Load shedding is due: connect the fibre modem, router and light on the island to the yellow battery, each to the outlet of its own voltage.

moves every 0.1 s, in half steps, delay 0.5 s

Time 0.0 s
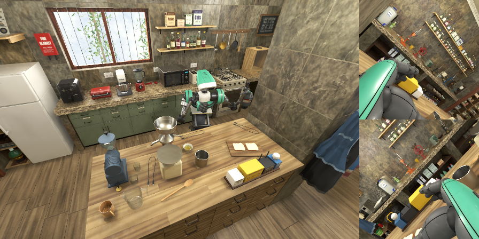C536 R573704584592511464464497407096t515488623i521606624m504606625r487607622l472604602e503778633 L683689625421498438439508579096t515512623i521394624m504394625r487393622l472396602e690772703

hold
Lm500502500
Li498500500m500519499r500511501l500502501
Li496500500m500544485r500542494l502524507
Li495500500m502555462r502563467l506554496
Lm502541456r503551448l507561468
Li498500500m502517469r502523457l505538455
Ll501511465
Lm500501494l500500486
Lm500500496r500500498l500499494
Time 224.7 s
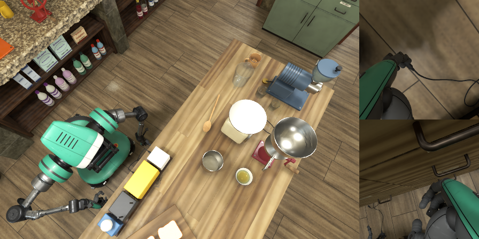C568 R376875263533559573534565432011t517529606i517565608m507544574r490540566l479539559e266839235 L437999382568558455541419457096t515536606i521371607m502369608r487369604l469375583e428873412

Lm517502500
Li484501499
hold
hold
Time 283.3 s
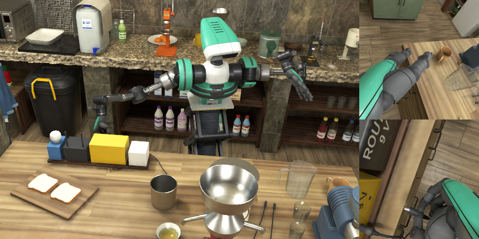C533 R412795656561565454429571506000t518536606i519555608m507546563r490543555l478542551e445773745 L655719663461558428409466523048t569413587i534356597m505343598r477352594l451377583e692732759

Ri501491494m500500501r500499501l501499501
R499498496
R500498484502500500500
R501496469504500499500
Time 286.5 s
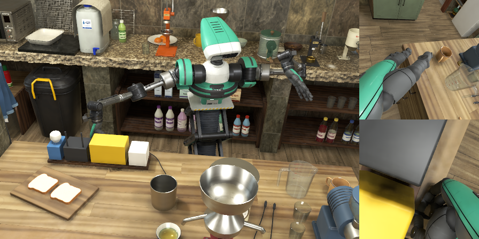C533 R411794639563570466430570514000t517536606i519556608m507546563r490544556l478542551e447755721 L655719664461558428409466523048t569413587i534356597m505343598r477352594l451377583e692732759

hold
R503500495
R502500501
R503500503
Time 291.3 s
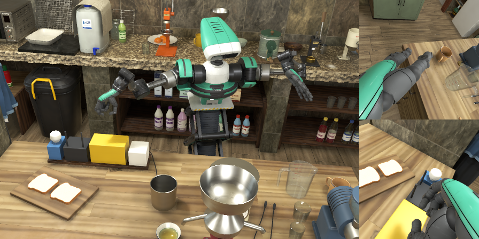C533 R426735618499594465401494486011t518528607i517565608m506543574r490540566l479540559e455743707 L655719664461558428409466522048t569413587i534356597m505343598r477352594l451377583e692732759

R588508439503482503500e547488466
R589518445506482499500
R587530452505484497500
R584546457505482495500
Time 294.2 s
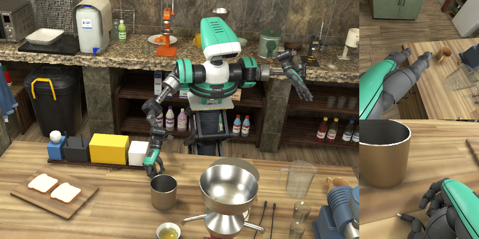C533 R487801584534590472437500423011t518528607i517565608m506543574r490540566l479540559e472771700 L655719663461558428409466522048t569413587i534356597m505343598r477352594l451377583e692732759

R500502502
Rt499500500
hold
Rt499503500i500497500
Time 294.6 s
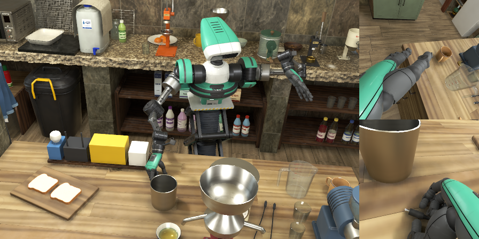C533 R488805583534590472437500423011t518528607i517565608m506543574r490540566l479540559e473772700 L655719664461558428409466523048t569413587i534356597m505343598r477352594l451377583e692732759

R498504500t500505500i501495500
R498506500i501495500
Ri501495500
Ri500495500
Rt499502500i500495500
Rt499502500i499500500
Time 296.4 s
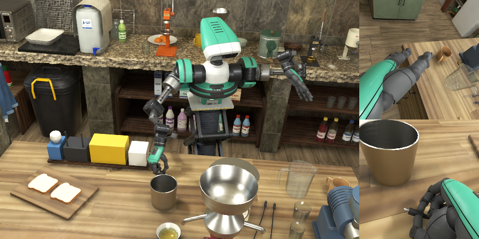C533 R494788589538591481432513428000t518535606i522556608m507544568r490540561l479541554e475766696 L655719664461558428409466523048t569413587i534356597m505343598r477352594l451377583e692732759

R470446588517512496500l500501499
R449460587516512498500m500501499r500501499e438480534
R433476587515512501500t502519488r499501499e418466551
R424486585511512503500e411458565
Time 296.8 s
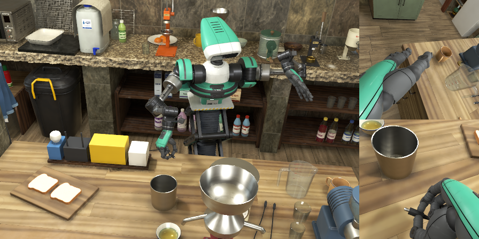C533 R502772599541591490427526436000t518536606i519556608m507544565r490541558l479541552e476759693 L655719663461558428409466523048t569413587i534356597m505343598r477352594l451377583e692732759

R421492581510512506500e412454577
R418498578508512508500e418452586
R415502574504512509500e429458590
R413504573502510510500
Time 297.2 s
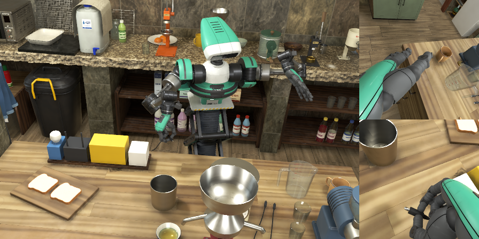C533 R494761619542591496422534448000t519536606i519556608m507545563r490542556l478542551e465756700 L655719663461558428409466523048t569413587i534356597m505343598r477352594l451377583e692732759

R412510571505510511500t502517489i504483488
R412510567505512511500
R410518561509514510500t502519488i504482487r500501500
R407522556509516510500
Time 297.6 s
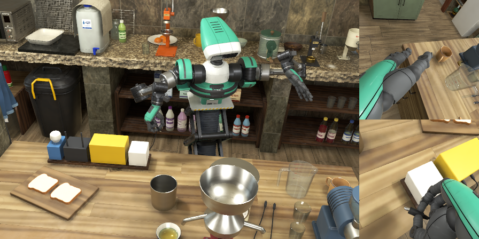C533 R477761636536593496415531457000t519536606i519556608m507545563r489543556l478542551e448746717 L655719663461558428409466523048t569413587i534356597m505343598r477352594l451377583e692732759

R404528544507516511500
R401532535504518509500
R399538525500518508500t502517489i504483488
R400542519496518507500
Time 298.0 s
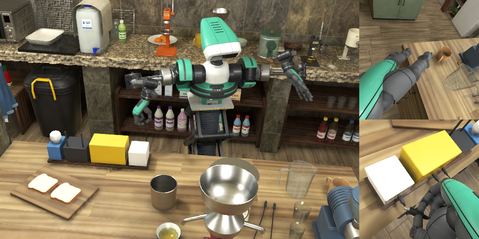C533 R461763649530595496410526464000t519536606i519556608m507545563r489543556l478542551e440738737 L655719664461558428409466523048t569413587i534356597m505343598r477352594l451377583e692732759

R400544510493520506500t502519488i504482487
R400544502489520507500
R400548496485520506500
R401548491483520504500
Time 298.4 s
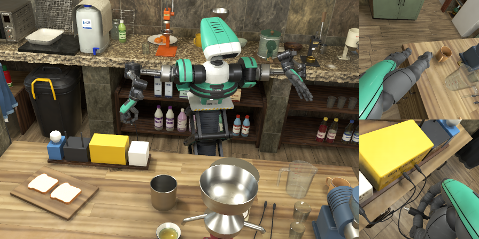C533 R440769658523597497405522477000t519536606i519556608m507545563r490543556l478542551e438730750 L655719664461558428409466523048t569413587i534356597m505343598r477352594l451377583e692732759

R401548490480520503500
R400548488478520501500
R401548490473520500500
R405544491473520500500
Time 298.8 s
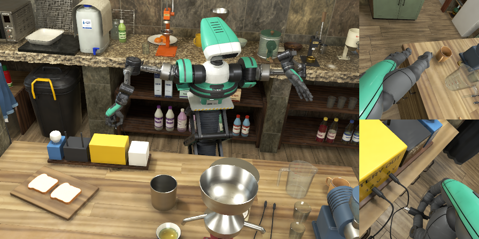C533 R416780659518598487402516490000t519536606i519556608m507545563r490543556l478542551e439727754 L655719664461558428409466523048t569413587i534356597m505343598r477352594l451377583e692732759

R424532494478516501500
R450520496484510500500
R475508498492506500500
R491502498t502517489i504483488
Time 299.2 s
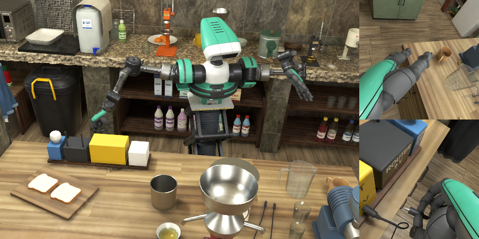C533 R395790657514594470401515502000t519536606i519556608m507545563r490543556l478542551e438729752 L655719664461558428409466523048t569413587i534356597m505343598r477352594l451377583e692732759

Rt501513492i503487491m500501499r500500499l500500499
Rt501508495i502491494
Rt501507496i502491495
Ri502492495
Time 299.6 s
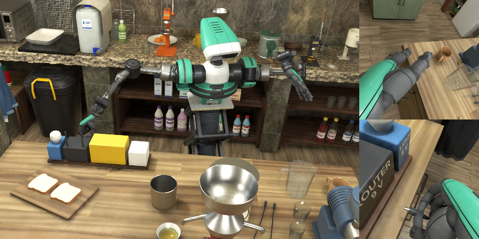C533 R383795656511590459402516508000t519536606i519556608m507545563r490543556l478542551e438731750 L655719663461558428409466523048t569413587i534356597m505343598r477352594l451377583e692732759

Rm500499501
hold
hold
hold
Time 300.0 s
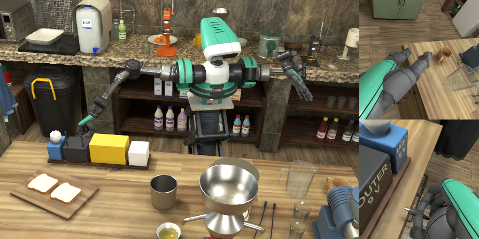C533 R383795656511590458402516509001t519535606i519556607m507546562r490543555l478542550e438731750 L655719664461558428409466523048t569413587i534356597m505343598r477352594l451377583e692732759

hold
hold
R500498490
R498498476502500501500
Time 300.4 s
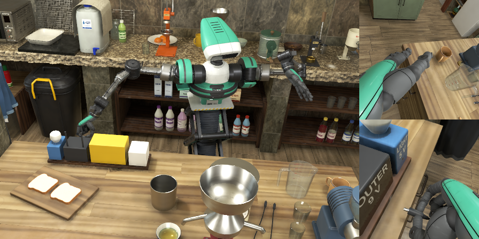C533 R383795656511590458402516509000t519535606i520556608m507545562r490543555l478542550e438731750 L655719664461558428409466523048t569413587i534356597m505343598r477352594l451377583e692732759

R498498459513502501500
R498500451520504499500
R500500459518504498500t501510495i501491495l501500501
R500502473514502499500t501512493i501489493
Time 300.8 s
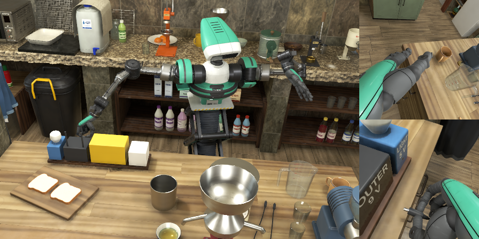C533 R383795654511590458402516509000t519535606i520556607m507545563r490543555l478542550e438732749 L655719664461558428409466523048t569413587i534356597m505343598r477352594l451377583e692732759

R500500484t501511494i501490494
R501500489t501509496i500492495
R500498492
R500500492i498492495
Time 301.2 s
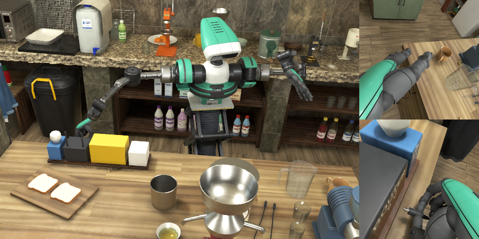C533 R382795646511594469402516512000t519535606i520556608m507545563r490543555l478542550e440741736 L655719663461558428409466522048t569413587i534356597m505343598r477352594l451377583e692732759

R498500492t502509495
R499498494
R501498496
Rt502511494i500490493
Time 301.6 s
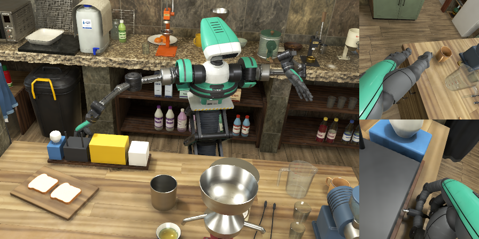C533 R382795644511595471402515513000t518535606i521556608m507545563r490543555l478542551e441744731 L655719664461558428409466523048t569413587i534356597m505343598r477352594l451377583e692732759

Rt502513493i500488492
R501500498t503515491i502486491
Rt503517490i503485490
Rt502519489i502483488
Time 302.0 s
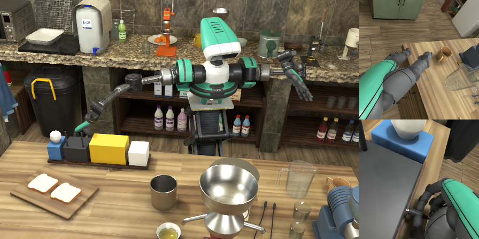C533 R382795643511595471402515513000t519535606i521556608m507545563r490543555l478542551e442744730 L655719664461558428409466523048t569413587i534356597m505343598r477352594l451377583e692732759

Rt503520488i504483488
hold
hold
hold
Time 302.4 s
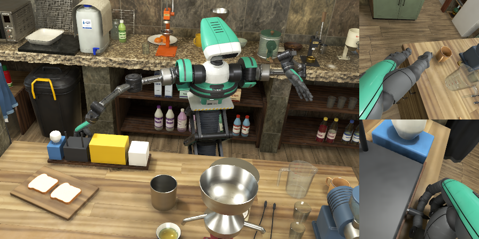C533 R382795643511595471402515512000t519535606i519555607m507545563r490543555l478542551e442745730 L655719664461558428409466523048t569413587i534356597m505343598r477352594l451377583e692732759

R498498499
R497498497
R497498495
R498500490
R498500490
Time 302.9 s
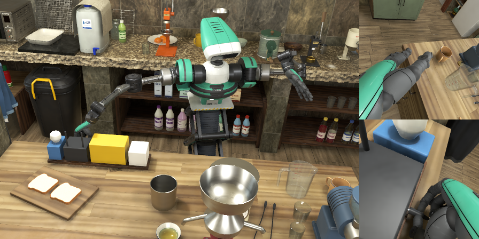C533 R382795643511595471402515512000t519535606i519556608m507545563r490543555l478542551e442745730 L655719664461558428409466523048t569413587i534356597m505343598r477352594l451377583e692732759

R497500488
R499502486
R499502486
hold
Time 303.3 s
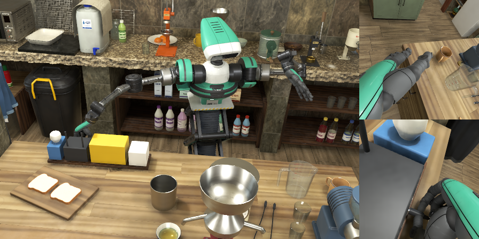C533 R382795642511595471402515512000t518535606i519556608m507545563r490543555l478542551e442745729 L655719664461558428409466523048t569413587i534356597m505343598r477352594l451377583e692732759

hold
hold
hold
R500500498
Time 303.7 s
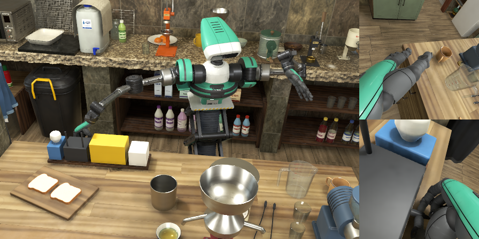C533 R381795641511595471402515513000t517535606i519556608m507545563r490543555l478542551e443746727 L655719664461558428409466523048t569413587i534356597m505343598r477352594l451377583e692732759

R500500502
R499500504
R499500506
hold
hold
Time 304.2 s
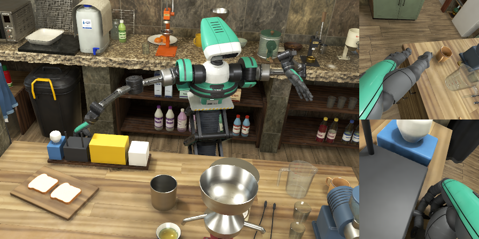C533 R382795641511595471402515512000t517536606i519556608m507545563r490543555l478542551e443746727 L655719664461558428409466523048t569413587i534356597m505343598r477352594l451377583e692732759

hold
hold
hold
R499498504500502500500
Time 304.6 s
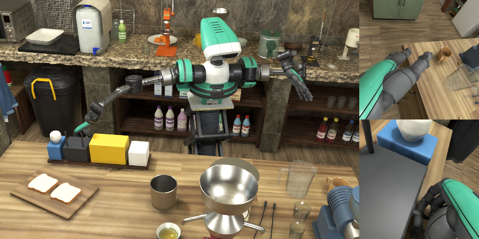C533 R382795641511595471402515512000t519536606i519556608m507545563r490543555l478542551e442745728 L655719663461558428409466522048t569413587i534356597m505343598r477352594l451377583e692732759

hold
hold
R497498503t503518489i504484489
Rt501508496i501492496
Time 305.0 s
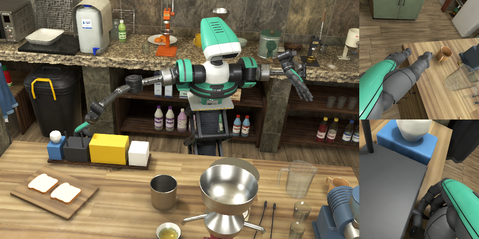C533 R382795641511595471402515512000t519536606i519556608m507545563r490543555l478542551e442745728 L655719663461558428409466522048t569413587i534356597m505343598r477352594l451377583e692732759

Rt500499500i500500501
R497496503i500501500
R499496502t500498500i500502500
R499492504t500498499i500502499
R499478515500496500500t500496501i499504499
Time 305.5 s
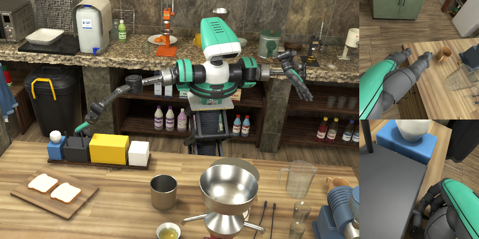C533 R382795641511595471402515513000t519535606i519556608m507545563r490543555l478542551e443745728 L655719663461558428409466523048t569413587i534356597m505343598r477352594l451377583e692732759

R500458525499492502500t499495501i499507500m500499505r500498504l500498504
R501430531501482506500t499497500m500499506r500499503l500499503
R508408525502470508500m500500506r500498506l501498506
R514394513502464510500m500500506l500500503
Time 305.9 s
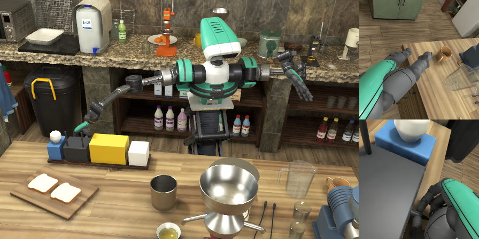C533 R381794642511595471402515513003t519533606i518558608m507545563r490543555l478542551e442745728 L655719663461558428409466523048t569413587i534356597m505343598r477352594l451377583e692732759

R516392504503462512500m500500505l500500503
R516394498503464514500m500500504r500500502l500500502
R517396494503464514500r500500502
R518396491503464514500r500500502
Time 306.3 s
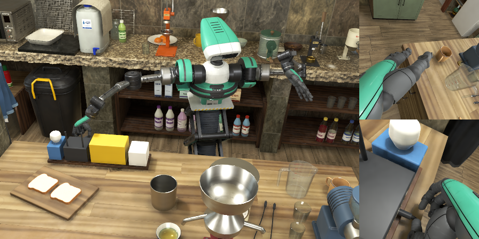C533 R382781647511596473401511501011t518529607i518564608m507544568r490541559l478540554e439739737 L655719664461558428409466523048t569413587i534356597m505343598r477352594l451377583e692732759

R518398491503464514500r500500502l501500501
R524400490502466516500r500500502
R532402486502466516500l501499501e514498455
R544406479502466516500e517492453
